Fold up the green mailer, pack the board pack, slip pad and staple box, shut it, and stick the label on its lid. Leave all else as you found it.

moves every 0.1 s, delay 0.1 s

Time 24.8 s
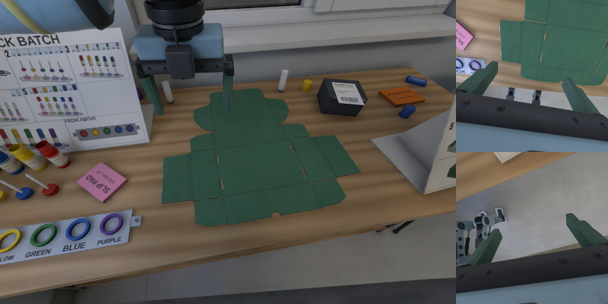C552 R641557272500600501600500505110e638508195 L485557318500600500600500506110e415514287

hold
R500500501
R499502503501500501500
R496505507502501502500
R493508512503502503500e506510507
R490511517504502504500e508514509
R487514523506502505500e509517512
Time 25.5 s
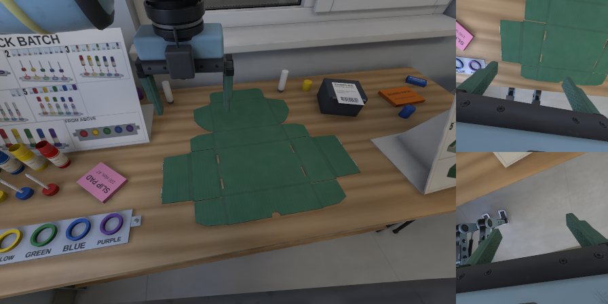C552 R639559275497600503600503504110e639510197 L485557318500600500600500506110e415514287

R483515527507502506500e510519515
R478516532507503508500e511522518
R472516536508504509500e510523522
R467516539508504511500e509524526
R461513541508503512500e508525530
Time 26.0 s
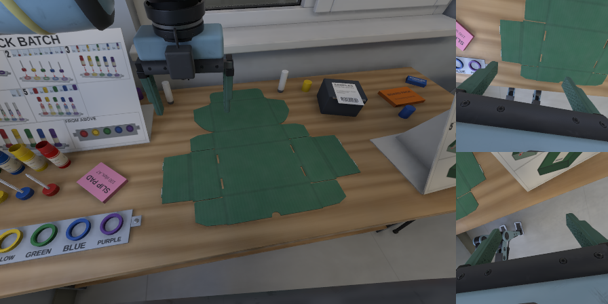C552 R629567290485598516599515500110e644521206 L485557318500600500600500506110e415514287

R454510544509503513500e507528532
R447507544508503514500e504526537
R442504539506502514500e502524540
R437503528501499513500
R435500515495497511500
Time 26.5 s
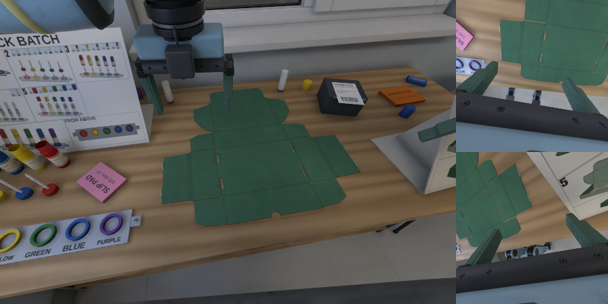C552 R603572313464588529592539498110e647535224 L485557318500600500600500506110e415514287

R435498505491495507500e490514548 Le501500500
R437495499490493503500e487506549
R437492495490492500500e483499551
R441492491491492497500e478495551
R448491489492493494500e477490546
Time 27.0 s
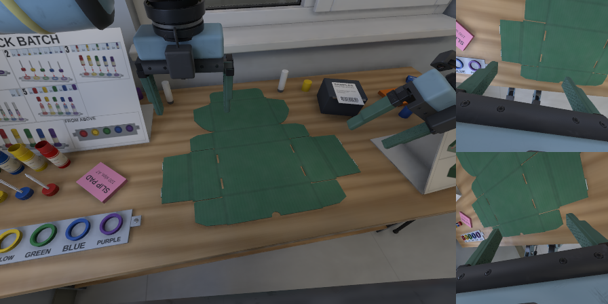C552 R569570316452587512588548500110e641541250 L485557318500600500600500506110e415514287

R454490487493494492500e475483542
R460491485495495489500e474479538
R466492485497496488500e474477534
R473493486498497487500e473477528
R478492487499498487500e474473523
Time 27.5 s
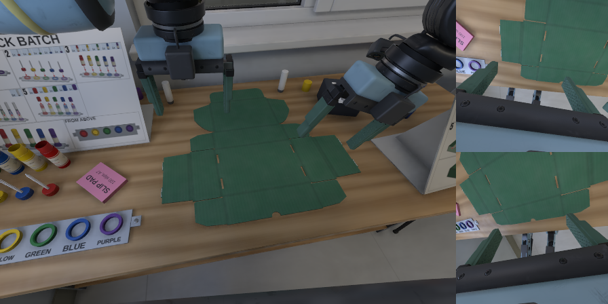C552 R545566309467595497594533505110e627532272 L485557318500600500600500506110e415514287

R482494488500498487500e475474519
R486494490501499488500e476475515
R490496491502500489500e478480512
R493496493502500491500e483483508
R495497495502500492500e485485506
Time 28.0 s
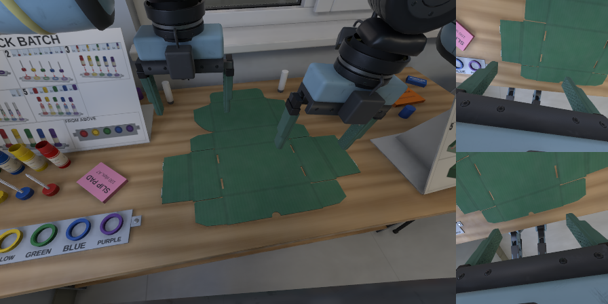C552 R537563303488599497599512507110e614519282 L485557318500600500600500506110e415514287

R497497496502501494500e489489504
R498498497501501496500e493492502
R499499499
hold
hold
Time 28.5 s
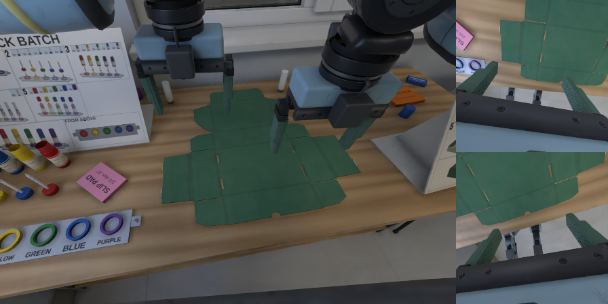C552 R535561301500600500600500506110e609513284 L485557318500600500600500506110e415514287

hold
B498496500
B495488500
B491480501
B488474501
B486471501
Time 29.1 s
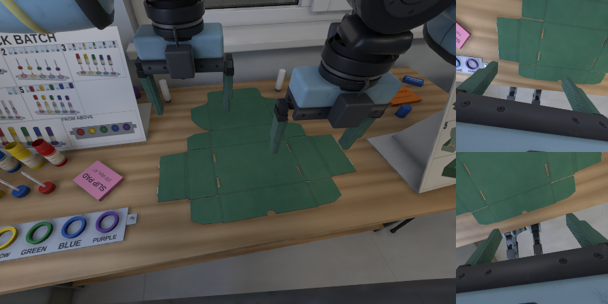C552 R535561301500600500600500506110e609513284 L485557318500600500600500506110e415514287

B486471501
B488475502
B492482501
B496490500
hold
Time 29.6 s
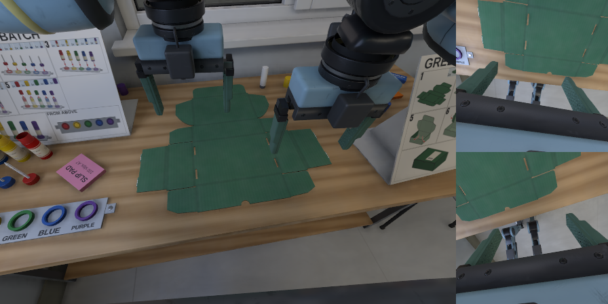C552 R534561301500600500600500506110e608514284 L485557318499600500600500506110e414514287

hold
hold
hold
hold
R498504505500500500460 L494507505500500500460
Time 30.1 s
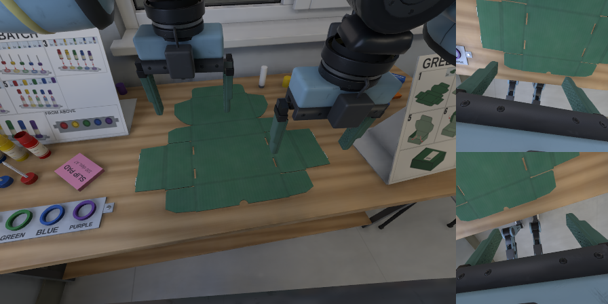C552 R535561301500600500600500506110e609514284 L485557318500600500600500506110e415514287

R494509511500499500460 L487515511500500500460
R491515517501494501460 L480523518500499500460
R489518522502487502460 L475528522500498500460
R488519524502479503460 L473532524500498500460
R487519525503474504465 L472533525500498500460
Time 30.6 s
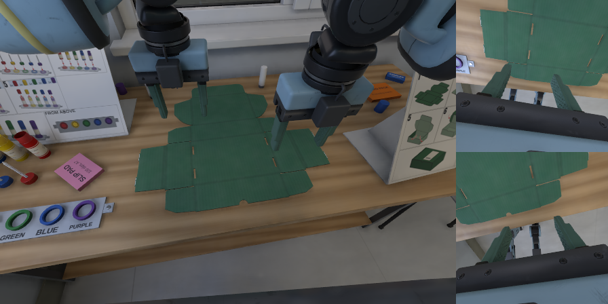C552 R531567308499600501599501515066e606517287 L477566324500600500600500507061e410520287

R486519524504471504500e493514508 L473532524500498500460e490515498
R487519524504470504500e493513507 L473532524500497500468
R487519524503470504500 L473531524501497500500
R487519523503471504500 L472532524501497500500
R487519523504471505500 L472532524500498500500
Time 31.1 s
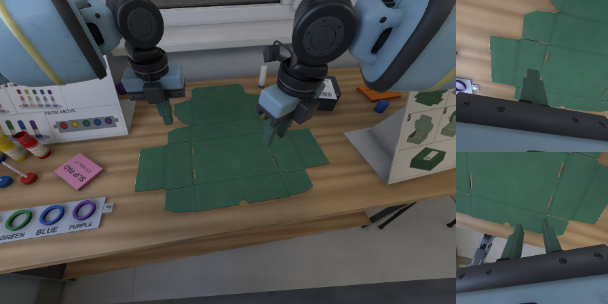C552 R524577321490599503577506563031e601526292 L463583338500600500599500512000e404529287

R487519523504470505500 L473533523500498500500
R487520523504470504500e488515507 L478536520
R487519523504471504500e486512507 L483539516501498500500
R487519523504471504500 L490535509
R488519523504470504500 L496526503
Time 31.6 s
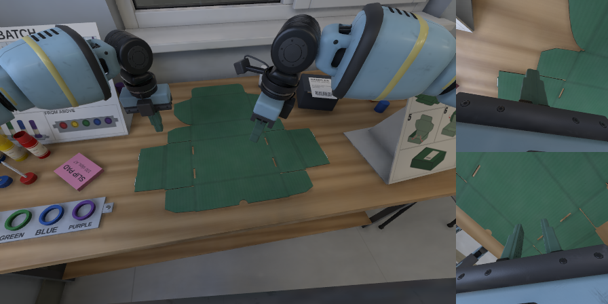C552 R517587333481598501533505594031e595534296 L450602349500600499599500515000e404540287

R489521521503470504500 L500517499
R489522519503472504500 L501510500
R491526514503483503500 L500508500
R495529509502494501500 L500507500
R498525505
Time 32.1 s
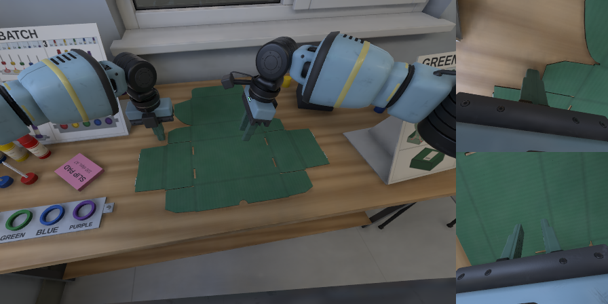C552 R511600344474597496485500599031e586544299 L449611350500600500599500516000e404545287

R499519502500500500500e498505500 L500506500
R500513501e499503500 Le501499501
R500509501
R500508501
R500509500
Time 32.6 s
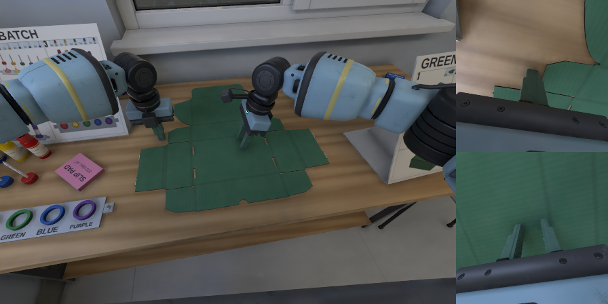C552 R511609345474597496484500599031e584548299 L449611350500600500599500516000e405544288

R500510500
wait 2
R500515500 L507505500
R500519500 L513503500
R500520500 L513498500
L506493502
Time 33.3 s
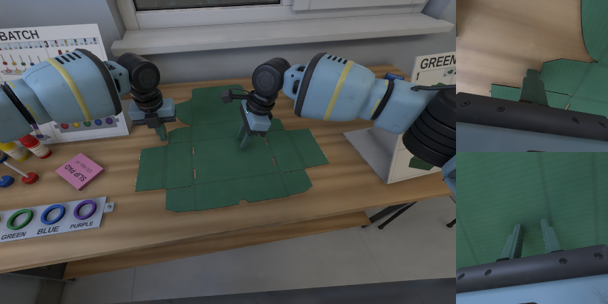C552 R511609346474597496484500599031e584549300 L451611350500600500599500516000e406544289

L507487502
L509483502
L512482503
L515481503
L518483503
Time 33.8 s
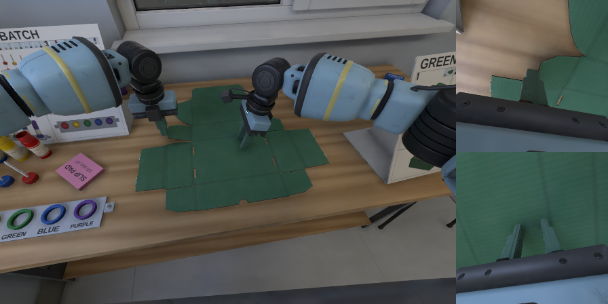C552 R511609346474597496484500599031e584549300 L453604350499600500599501516000e407541289

L519485504
L520489504500501496500
L520492504500501494500e506495502
L521501504500500493500
L523505506501500492500
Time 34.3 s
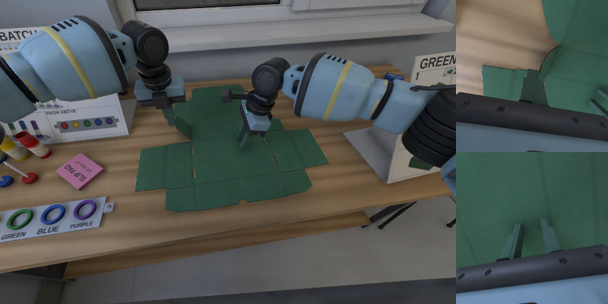C552 R511609346474597496484500599031e584549300 L461596351503600501599497516000e412538291

L526507507501500491500
L527508507501500491500
L529512507502500490500
L528519507502500490500
L522525506501500493500
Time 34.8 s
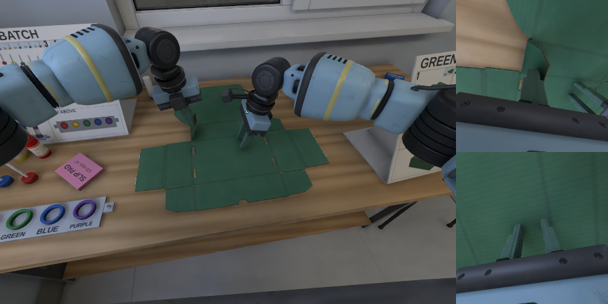C552 R511609346474597496484500599031e584549300 L474598353517599503597483516000e416542292

L517527505e512512501
L510522504500500499500
L505514503
L501509502
L500506502
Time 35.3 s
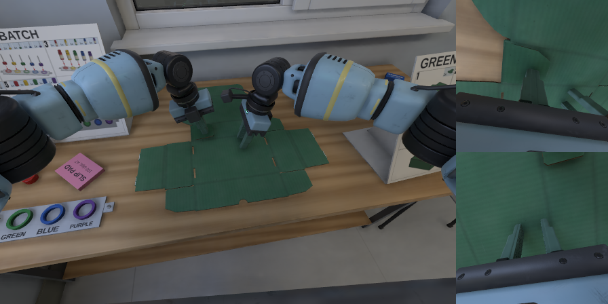C552 R511609346474597496484500599031e584549300 L483608355525597504595474515000e421548293

L499497502
L498485501
L496467501
L495456499
L499458488500504500500e486475497
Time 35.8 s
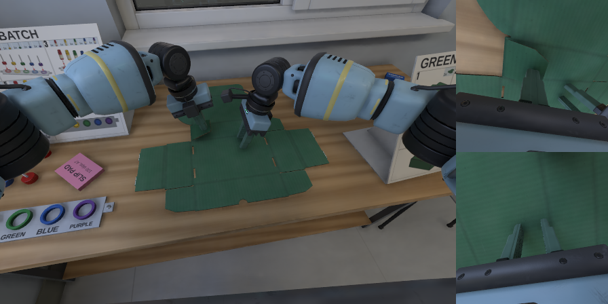C552 R511609346474597496484500599031e584549300 L482601354525597504595474515000e419545293

L504468475501509501500
L508486463501520503500
L512501456502530505500
L514509452503535506500
L514510452503536506500e496497498
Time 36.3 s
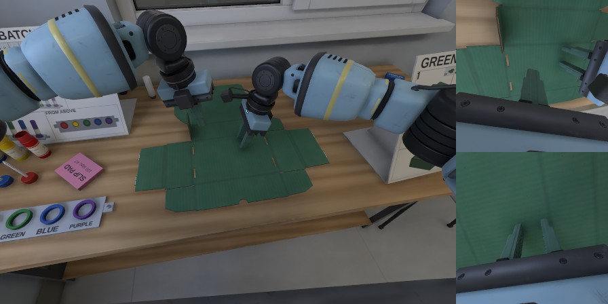C552 R511608346474597496484500599031e584549300 L485588339522598501597478488000e412537291

L513511452503536506500
L514510453503536505500
L514511453503536505500
L514510454503536506500
L514511454503536506500e517498505
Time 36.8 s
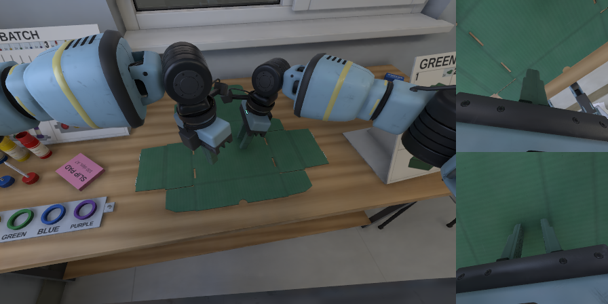C552 R511609346474597496484500599031e584549300 L492593312511599497569490429000e412538291

L514513456502535505500e518497505
L511523463502529505500
L508532474502522504500
L504534487501513502500
L501529497
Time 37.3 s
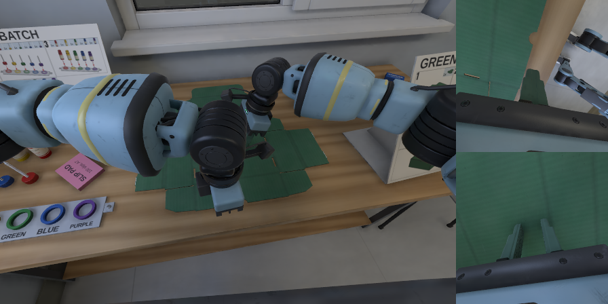C552 R511609346474597496484500599031e584549300 L498602290500600500520500402000e421539294

L500519501
L500510502
L499507502
L499506502
L499506502
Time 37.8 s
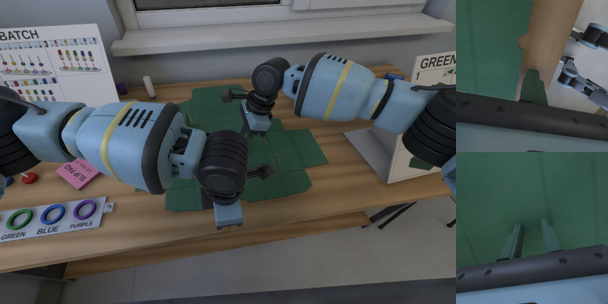C552 R511609346474597496484500599031e584549300 L499611289500600500516500401000e422545294

hold
hold
R500522500 L498505508
R500523500 L497504514
L497499515
L498493511
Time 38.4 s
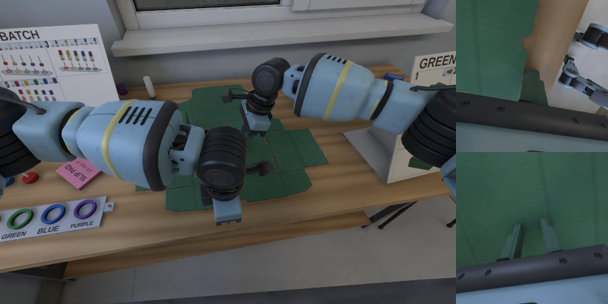C552 R511609346474596496484499599031e584549300 L499611290500600500515500401000e422545294

L499487508
L499484511e498487500
L498482514e498485500
L498480517
L498481519
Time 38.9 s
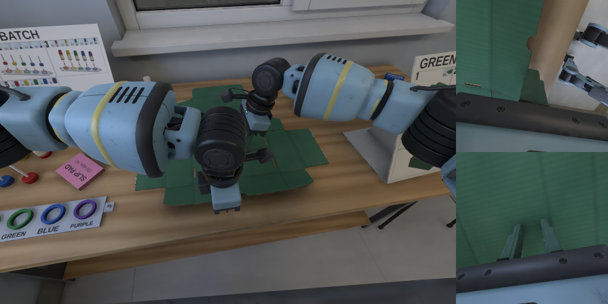C552 R511609346474596497485499599031e584549300 L498603294500600499515499401000e421540294

L498483521
L498486521504500500500
L498489521506500500500
L497498523507499500500
L496505527508499501500
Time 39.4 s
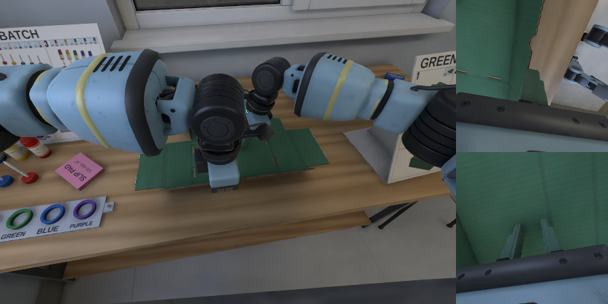C552 R511609346474597496485500599031e584549300 L497596300499600503515503401000e420535293

L495509532509499501500
L495514535510500501500
L494517534511500502500e500500500
L494520532511500502500
L495526528507499501500
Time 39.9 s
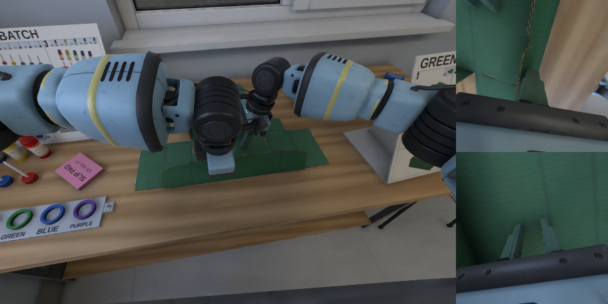C552 R511609346474596496485500599031e584549300 L495599313497598519515519403000e420535293

L496529522503499501500
L497526514
L497525512
L497524510499500500500
hold
